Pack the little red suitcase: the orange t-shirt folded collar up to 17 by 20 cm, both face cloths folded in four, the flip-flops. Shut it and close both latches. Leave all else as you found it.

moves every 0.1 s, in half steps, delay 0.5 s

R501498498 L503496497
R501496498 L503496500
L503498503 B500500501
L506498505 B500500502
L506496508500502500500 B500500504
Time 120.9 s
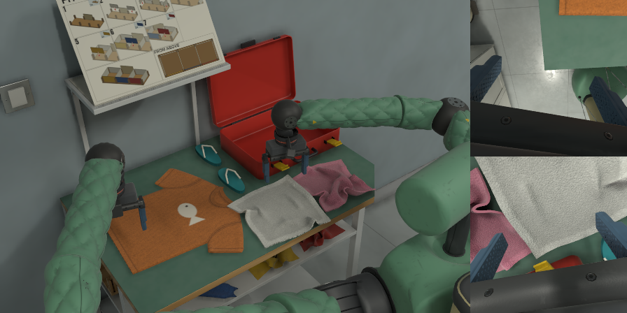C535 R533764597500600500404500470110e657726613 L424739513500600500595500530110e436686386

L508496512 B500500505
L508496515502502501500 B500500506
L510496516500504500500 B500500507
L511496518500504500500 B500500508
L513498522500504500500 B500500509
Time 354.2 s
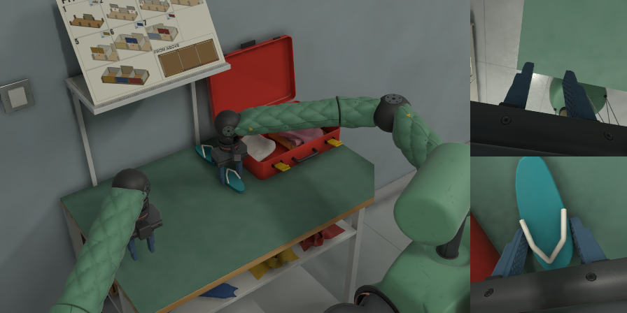C535 R490790628500600500413500450052e617726622 L436758513500600500583500556037e421725390

R508438491
R512426489502502501497
R519422487500510500500
R527422489500518500500
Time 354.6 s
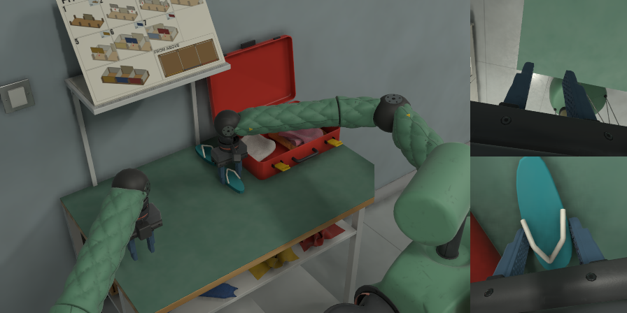C535 R490789628500600500413500450049e617725622 L436758513500600500583500556037e421725390

R541426498500526500500
R554430507500532500497
R558450515500534500500
R553470518498536499500e531486503
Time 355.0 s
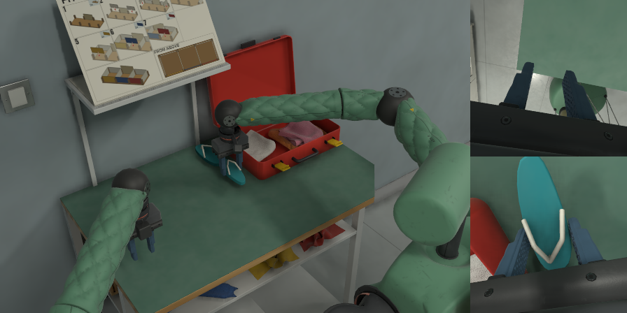C535 R492775626500600500412500453048e620718622 L436758513500600500583500556037e421725390

R544488522498536499500
R540494524498538499500
R539498525498538499500
R537498524498536496500
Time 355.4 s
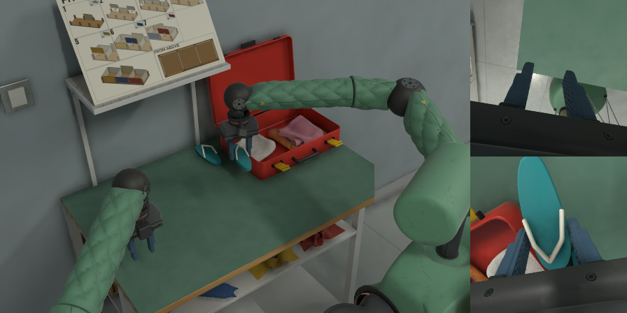C535 R502762627500600501404500472047e629711623 L436758513500600500583500556037e421725390

R538498527498536496500
R536496525500536497500
R535496524498536499500
R535498524498536499500
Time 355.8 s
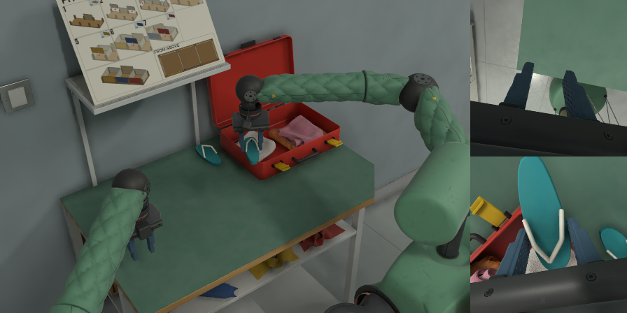C535 R510761632501600500400501499046e637710624 L436758513500600500583500556037e421725390

R533498526498536499500
R532498524500538497500e507500501
R529498525500538497500e506496500
R526498522500536497500
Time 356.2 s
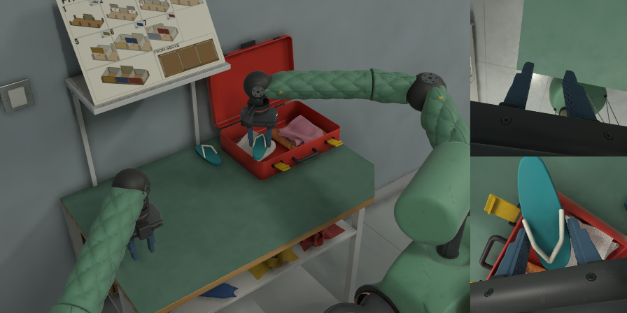C535 R517761637503600498403503525046e642710624 L436758513500600500583500556037e421725390

R523500519498536499500
R521500518498536499500
R519510518498536496500
R516524519498536496500
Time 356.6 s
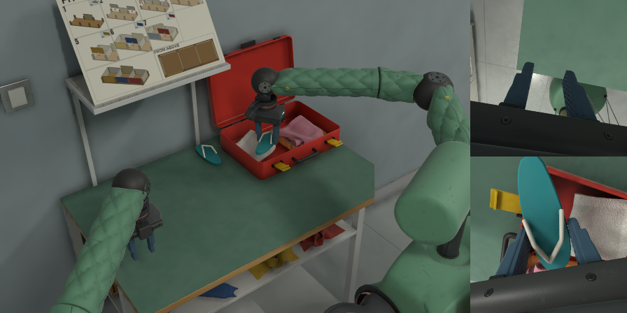C535 R522762642504600497412505547046e646709624 L436758513500600500583500556037e421725390

R510548513498532496500
R507566511498526496500
R503576505497516497500e479536506
R503574503
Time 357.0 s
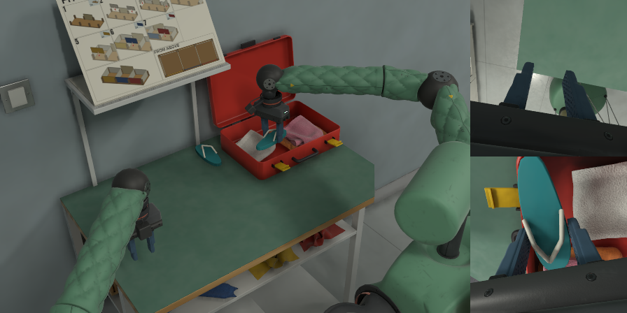C535 R527763647504600494429507571046e649709624 L436758513500600500583500556037e421725390

R504560498500500500500
R504542498
R501520498
hold
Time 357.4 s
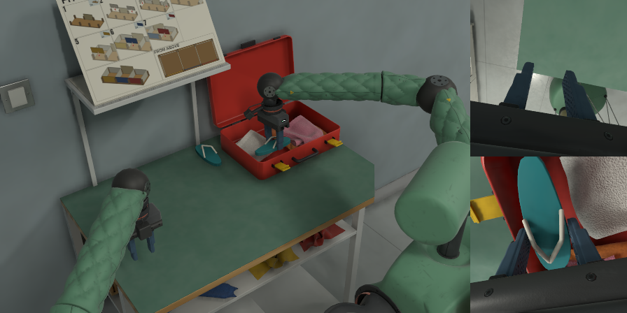C535 R528776649506599492444510582046e649714625 L436758513500600500583500556037e421725390

hold
R503498500
hold
hold
